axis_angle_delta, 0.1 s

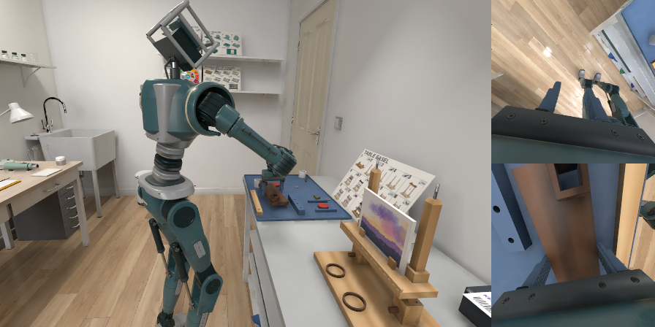R 456 -155 31, 0 0 -100, -88 48 0, 81. L 330 333 297, -1 0 -100, 0 -100 0, 46. Base. Camera -411 -939 514, 63 73 -28, 76 -65 3

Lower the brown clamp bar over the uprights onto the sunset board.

right position: 0.0 0.0 1.7; rotation: 0.21 -0.93 -0.31 0.1; gripper: 7.2
left position: 0.0 0.0 0.0
base: 0.0 0.0 0.0
